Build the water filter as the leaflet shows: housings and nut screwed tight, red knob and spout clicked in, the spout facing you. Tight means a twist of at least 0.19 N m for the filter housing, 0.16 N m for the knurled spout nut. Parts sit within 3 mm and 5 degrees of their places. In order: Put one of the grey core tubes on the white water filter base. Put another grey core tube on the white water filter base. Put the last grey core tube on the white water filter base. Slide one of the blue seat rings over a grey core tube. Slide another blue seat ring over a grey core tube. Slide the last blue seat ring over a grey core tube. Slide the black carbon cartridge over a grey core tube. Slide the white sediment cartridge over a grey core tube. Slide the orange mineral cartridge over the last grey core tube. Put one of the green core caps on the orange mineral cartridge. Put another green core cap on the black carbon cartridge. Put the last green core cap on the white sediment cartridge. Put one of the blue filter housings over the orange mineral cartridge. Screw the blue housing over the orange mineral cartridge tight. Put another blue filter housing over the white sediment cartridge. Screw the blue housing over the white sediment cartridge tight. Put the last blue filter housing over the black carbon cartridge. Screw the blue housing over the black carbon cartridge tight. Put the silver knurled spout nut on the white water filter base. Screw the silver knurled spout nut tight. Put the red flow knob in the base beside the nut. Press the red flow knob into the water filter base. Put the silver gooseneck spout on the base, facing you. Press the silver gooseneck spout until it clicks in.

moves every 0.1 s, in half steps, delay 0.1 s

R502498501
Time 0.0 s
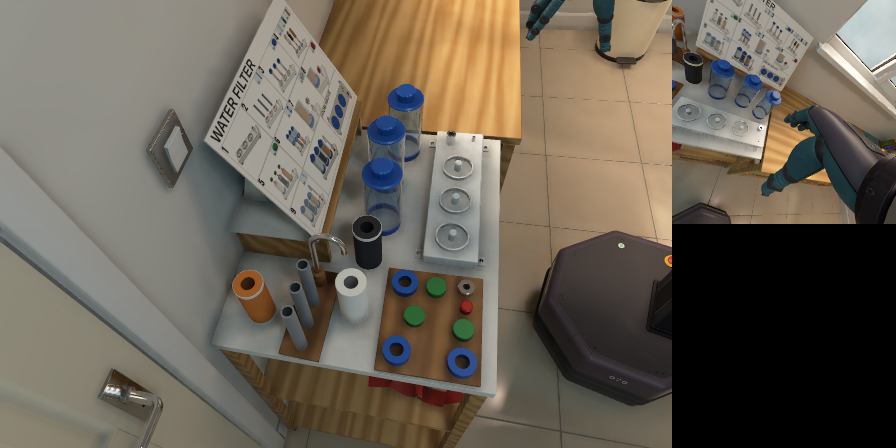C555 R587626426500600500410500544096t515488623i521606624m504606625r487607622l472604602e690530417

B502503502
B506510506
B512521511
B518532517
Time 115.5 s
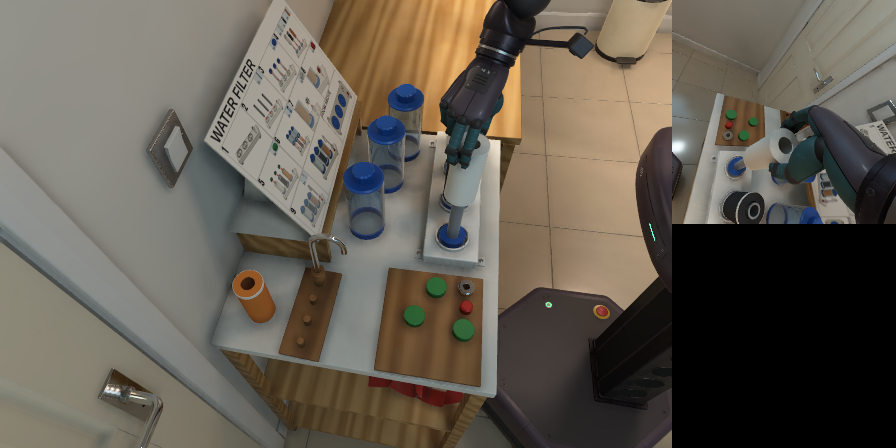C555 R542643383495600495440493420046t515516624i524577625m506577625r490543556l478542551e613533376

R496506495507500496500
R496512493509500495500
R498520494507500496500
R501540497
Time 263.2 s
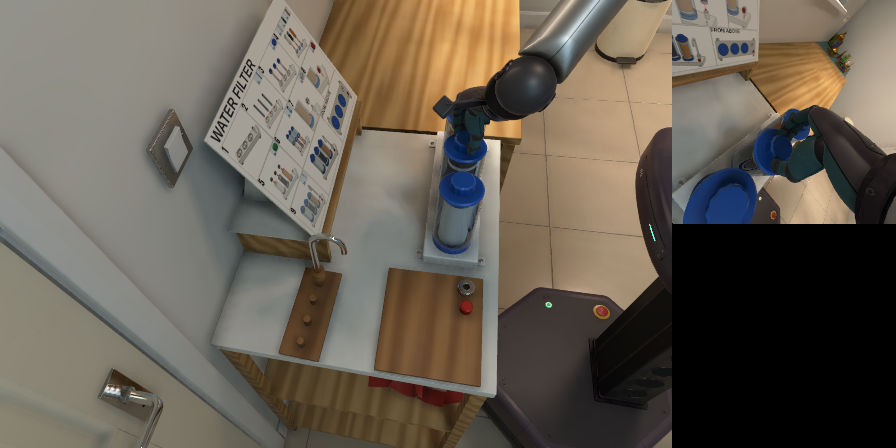C555 R546660405500600500492500600035t514521624i523572625m506571625r490542557l478541551e608559423

R502500499500626500500
R502500499499626498500e443536500
R502500499499626498500
R502500499498626501500
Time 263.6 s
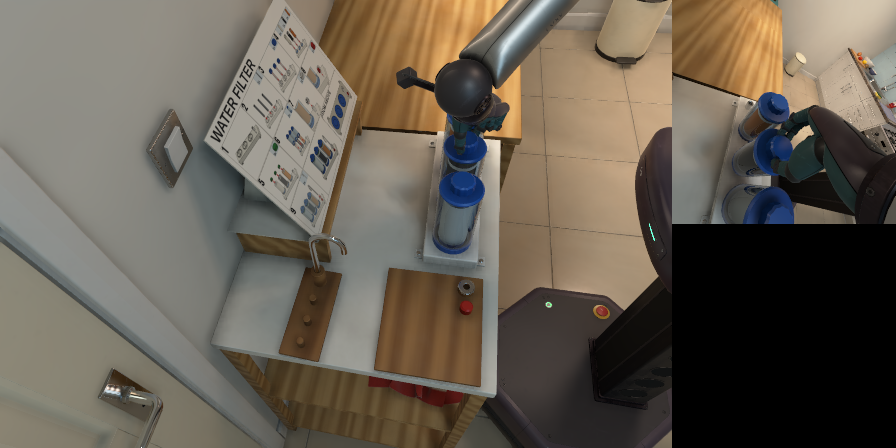C555 R546660405500600501562500579035t514521624i523572625m506571625r490542557l478542551e595564421

R502500499500624500500
R502500499500622500500e501524521
R502500499500612500500
R502500499500598500500t503520495i499490498m499491497r500501499
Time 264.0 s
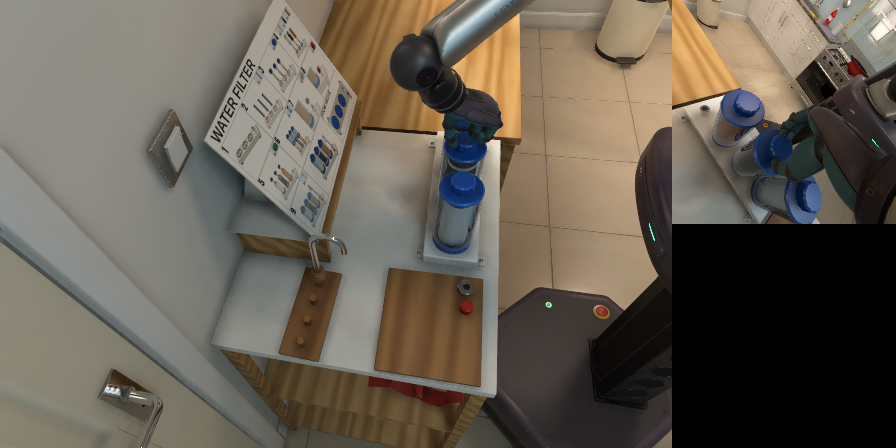C555 R546660405500600501599500517035t514522624i523572625m507571625r490542557l478542551e592568423

R502500499500574500500t501507499i500497499m500497499r500500499
R502500499500550500500t500499500i500501500m500501500r500499500
Rt500497500i500503500m500503500r500499500
R502500499501506502500t500495500i500505500m500505500
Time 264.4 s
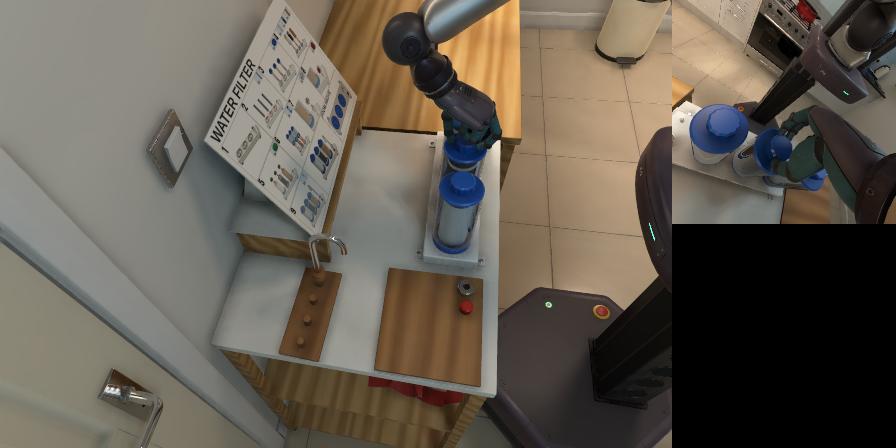C555 R546660405501600501595499468037t514520624i524573625m506572625r490542556l478542551e595570426

R502498499500490500500t501490500i500510500m500510500r500499502l501498502
R502498499500474500500t501493500i500507500m500507500r500499506l501497503
R501498497500448500500t501496500r500499505l500498506
R501500497500424500500l500500504
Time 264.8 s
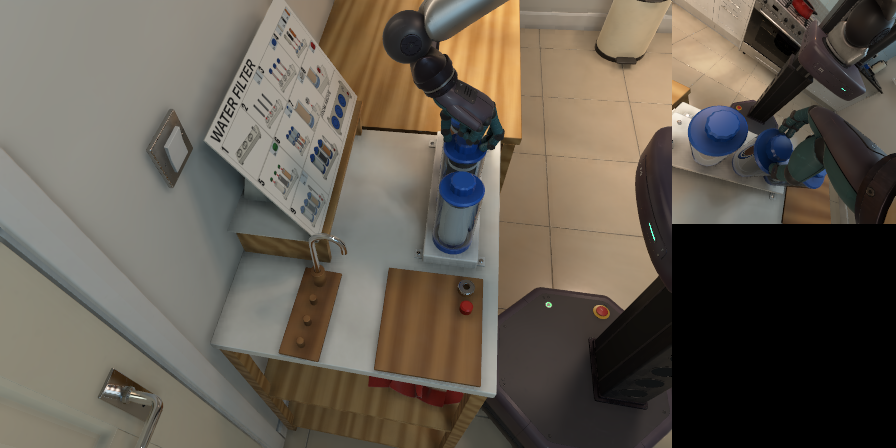C555 R546660405501600500595500470054t514512624i524581625m506581625r490541559l479540553e595570426

R501500497500400500500r500500502l500500503e482496485
R502498499500386500500t500501500r500500502
R502498499500378500500r500500502l500500502
R502498499500376500500r500500502l501500502
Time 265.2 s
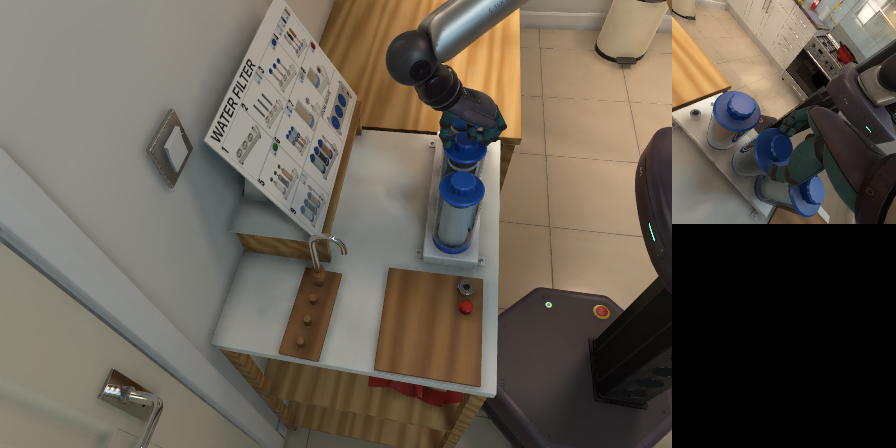C555 R546661405500600500598500522055t515512624i524582625m506581625r490540563l478539557e592569423

R501498497500376500500r500500502
R502498499500376500500r500500502e537472498
R502498499500374500500
R504498501500374500500
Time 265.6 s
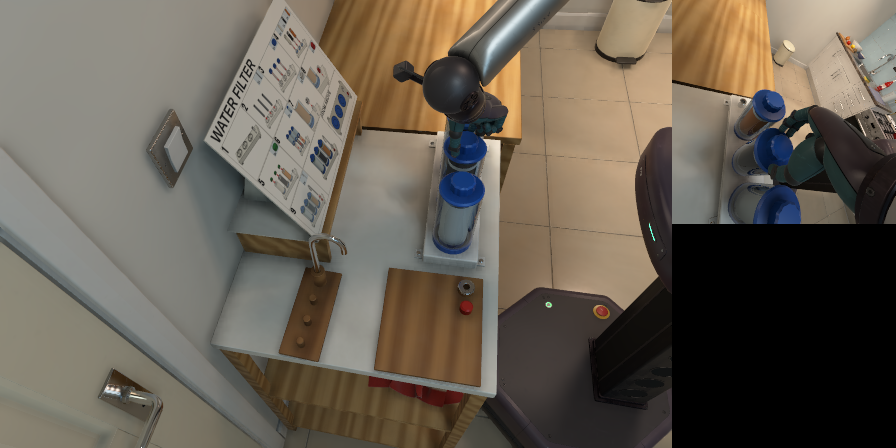C555 R546660405500600500558500582054t515512624i524582625m506581625r490540565l479539559e596564421

R504498499500374500500e585472514
R504498499500374500500
R502500499500374500500
R502500499500376500500e629496527
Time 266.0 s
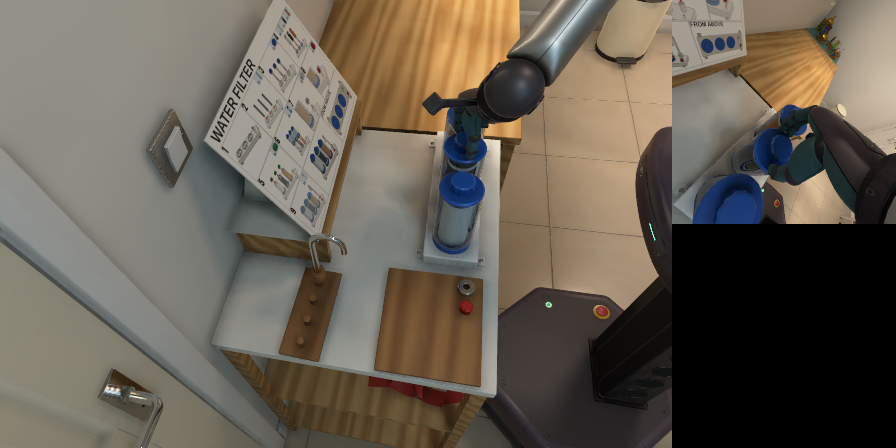C555 R546660405501600500487500599054t515512624i524582625m506581625r490540566l479539559e609559424

R502498499501376502500
R502498499501378502500t500505500i500495500m500496500e638520528
R503498501499386503500
R503498501498402501500t500505500i500495500m500496500
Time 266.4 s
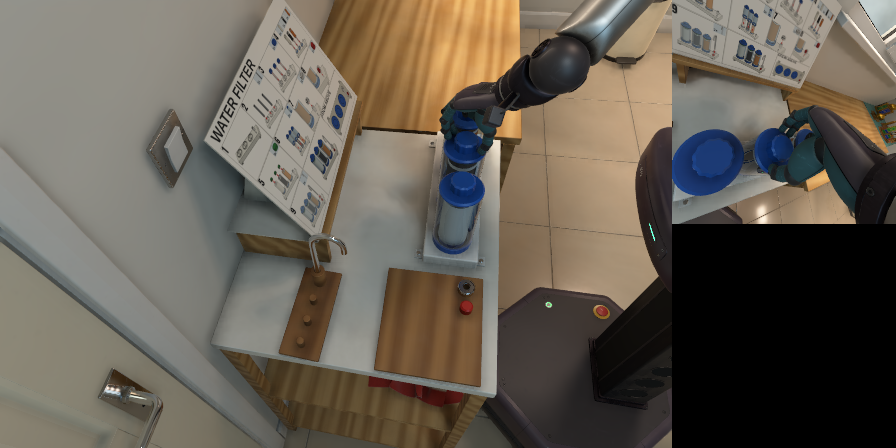C555 R546661405501600501423501564053t515513624i524581625m506581625r490540566l479539559e631559428

R501496502499428503500t500504500i500495500m500496500e562510503
R499496503499452503500t500504500i500495500m500496500
R499498503499474503500t500504500i500495500m500496500
Rt500504500i500495500m500496500
